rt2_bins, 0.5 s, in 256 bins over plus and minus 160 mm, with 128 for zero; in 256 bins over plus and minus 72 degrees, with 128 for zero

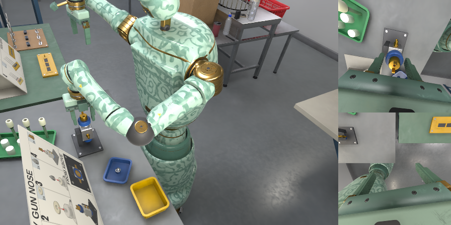R 299 -310 314, 0 1 -100, 0 -100 -1, 110. L 462 -15 136, 0 0 -100, -97 25 0, 56. Base. Camera 719 691 821, -53 -53 -66, -75 65 9

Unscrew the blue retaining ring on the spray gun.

0 128 128 128 128 128 128 0 129 128 128 128 128 126 206 128 128 128
